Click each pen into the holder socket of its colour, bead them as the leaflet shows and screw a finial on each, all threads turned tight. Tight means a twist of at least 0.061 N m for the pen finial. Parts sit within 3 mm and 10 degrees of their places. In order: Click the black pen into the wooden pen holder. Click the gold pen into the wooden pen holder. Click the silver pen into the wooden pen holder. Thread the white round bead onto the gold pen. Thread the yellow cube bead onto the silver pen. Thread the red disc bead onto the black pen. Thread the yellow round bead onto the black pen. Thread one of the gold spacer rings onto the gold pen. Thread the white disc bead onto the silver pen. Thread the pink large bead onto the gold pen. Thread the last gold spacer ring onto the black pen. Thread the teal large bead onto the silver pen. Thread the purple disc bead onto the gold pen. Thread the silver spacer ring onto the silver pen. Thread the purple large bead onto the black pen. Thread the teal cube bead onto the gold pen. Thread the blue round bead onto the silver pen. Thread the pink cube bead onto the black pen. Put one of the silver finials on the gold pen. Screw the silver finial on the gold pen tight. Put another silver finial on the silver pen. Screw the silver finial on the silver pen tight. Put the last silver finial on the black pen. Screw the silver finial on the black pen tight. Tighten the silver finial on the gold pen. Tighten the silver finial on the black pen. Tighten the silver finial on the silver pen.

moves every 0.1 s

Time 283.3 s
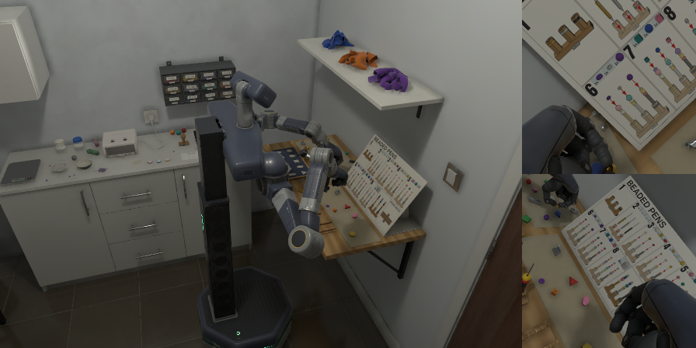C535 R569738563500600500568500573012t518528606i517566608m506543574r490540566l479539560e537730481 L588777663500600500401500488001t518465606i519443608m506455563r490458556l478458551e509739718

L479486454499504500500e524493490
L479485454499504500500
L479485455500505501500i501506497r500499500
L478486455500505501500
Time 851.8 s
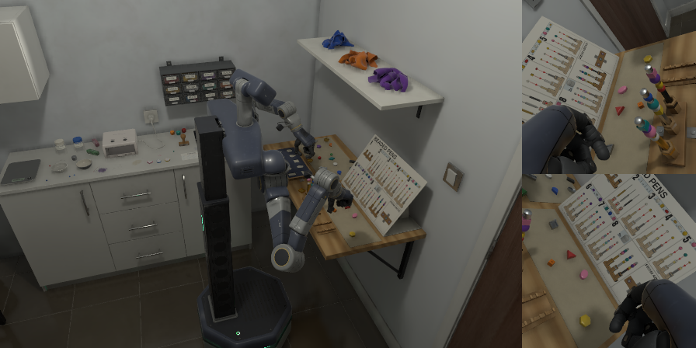C535 R573752549500600500569500573013t517527606i518566608m506543574r490540566l479539559e523756487 L549752646500600499417501556009t517470606i518435608m506457574r490460566l478461559e486711726

L494499516e480506502
L496499509500499500500
hold
hold
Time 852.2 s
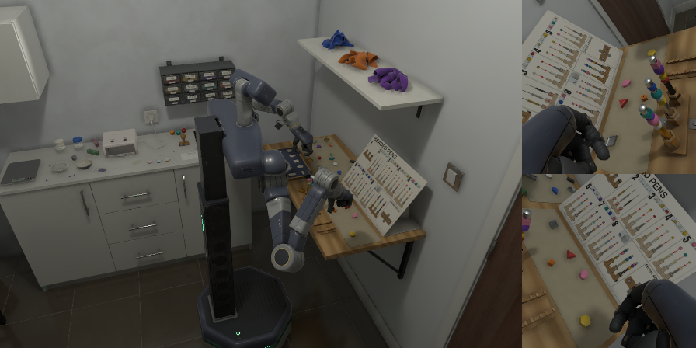C535 R573752549500600500569500573013t517527606i518566608m506543574r490540566l479539559e523756487 L548752649500600500416501555009t517470606i518435608m506457574r490460566l478461559e480713726

hold
hold
hold
hold
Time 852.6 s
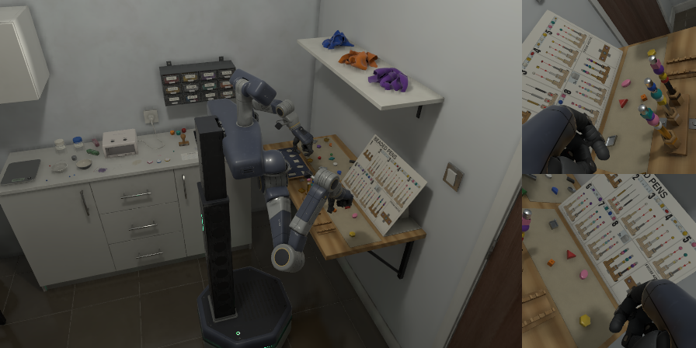C535 R573752549500600500569500573013t517527606i518566608m506543574r490540566l479539559e523756487 L548752649500600500416500555009t517470606i518435608m506457574r490460566l478461559e480713726

hold
hold
hold
hold
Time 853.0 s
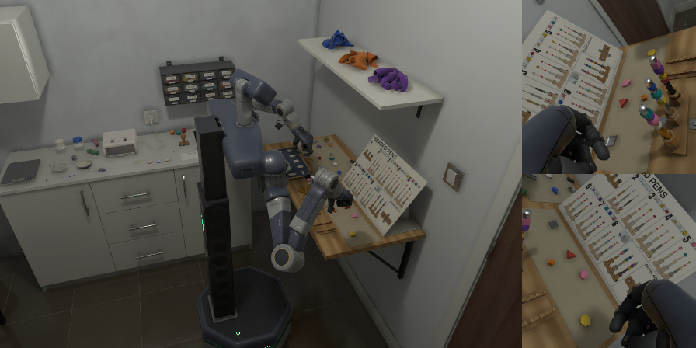C535 R573752549500600500569500573013t517527606i518566608m506543574r490540566l479539559e523756487 L548752649500600500416500555009t517470606i518435608m506457574r490460566l478461559e480713726

done
